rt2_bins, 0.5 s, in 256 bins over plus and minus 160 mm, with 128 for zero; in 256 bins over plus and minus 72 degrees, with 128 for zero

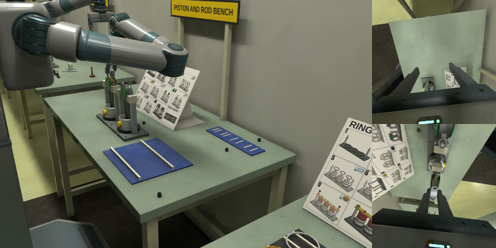R 416 68 266, 0 55 -83, -100 0 0, 22. L 501 380 328, 0 0 -100, 100 3 0, 100. Base. Camera -129 -1360 604, 52 77 -38, 83 -56 1

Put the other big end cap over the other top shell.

0 128 128 118 128 128 128 255 128 128 128 128 128 128 56 128 128 128
